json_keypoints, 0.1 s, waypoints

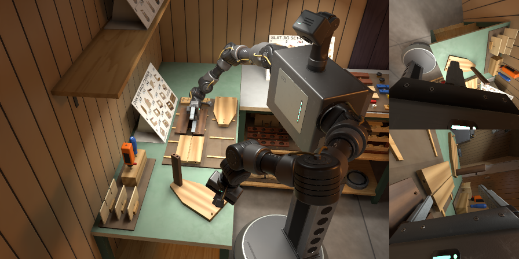R 402 -455 102, 39 88 -25, 10 23 97, 110. L 499 223 310, 20 -23 -95, 63 -72 31, 0. Base. Camera 745 919 1264, -19 -74 -65, -96 27 -3
{"right": {"points": [355.1, -561.4, 133.1, 395.6, -470.5, 39.8, 408.3, -440.0, 165.2]}, "left": {"points": [474.9, 250.8, 424.1, 505.1, 215.6, 313.0, 492.6, 229.9, 306.9]}, "base": [0.0, 0.0, 0.000]}

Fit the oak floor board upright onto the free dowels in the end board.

{"right": {"points": [361.8, -547.3, 123.0, 402.1, -456.4, 29.6, 415.0, -425.9, 155.1]}, "left": {"points": [475.6, 251.3, 423.6, 505.9, 215.5, 312.7, 493.4, 229.9, 306.5]}, "base": [0.0, 0.0, -0.001]}
